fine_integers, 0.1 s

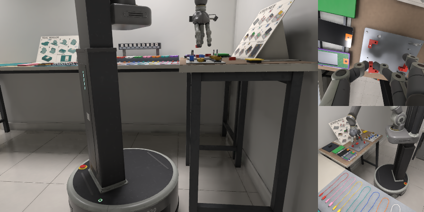R 515 -18 938, 0 0 -100, -48 -88 0, 7, tips 0 -17 175, 30 95 176, 0 13 178, -30 95 176. Base. Camera -380 -998 909, 51 82 -26, 85 -53 -2
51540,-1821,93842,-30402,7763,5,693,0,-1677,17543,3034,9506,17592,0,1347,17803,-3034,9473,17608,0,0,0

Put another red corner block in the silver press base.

51840,-558,91347,-29763,9958,14,0,0,-959,17259,3034,9492,17596,0,190,17305,-3034,9455,17614,-3,0,2
